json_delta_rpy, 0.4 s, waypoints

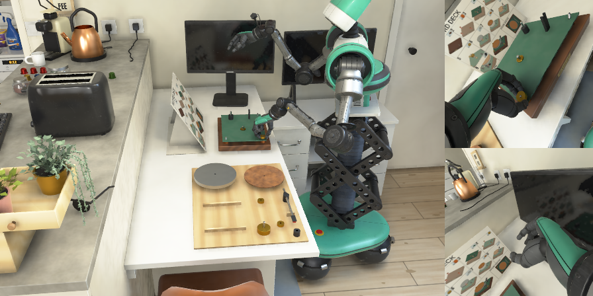R 604 -198 381, 59 50 -64, 65 -76 1, 20, tips 14 23 124, 15 71 126, 7 44 74, -10 40 66, -22 39 59. L 392 138 68, 2 1 -100, -95 30 -2, 18, tips 20 -31 124, 23 -65 125, 5 -62 125, -10 -43 56, -22 -42 51. Base. Camera 184 1952 1034, 19 -85 -49, -98 -21 -2

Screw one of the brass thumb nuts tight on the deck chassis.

{"right": {"position": {"x": -0.3, "y": -0.6, "z": 0.2}, "grip": 0.21, "thumb": {"thumb_x": 0.1, "thumb_y": 0.1, "thumb_z": 0.0}, "index": {"index_x": -0.1, "index_y": -0.3, "index_z": 0.0}, "middle": {"middle_x": -0.1, "middle_y": 0.1, "middle_z": 0.2}, "ring": {"ring_x": -0.1, "ring_y": 0.1, "ring_z": -0.7}, "little": {"little_x": 0.4, "little_y": -0.1, "little_z": -0.6}}, "left": {"position": {"x": -0.8, "y": -1.0, "z": 0.6}, "rotation": {"roll": -0.2, "pitch": 0.2, "yaw": -18.3}, "grip": 0.02, "thumb": {"thumb_x": -7.9, "thumb_y": -20.1, "thumb_z": -7.6}, "index": {"index_x": -1.3, "index_y": 12.8, "index_z": -4.0}, "middle": {"middle_x": 0.5, "middle_y": 8.1, "middle_z": -3.3}, "ring": {"ring_x": -0.1, "ring_y": -0.4, "ring_z": -0.2}, "little": {"little_x": 0.4, "little_y": 0.0, "little_z": -0.1}}, "base": {"forward": 0.1, "left": 0.1, "turn_left": 0.0}}
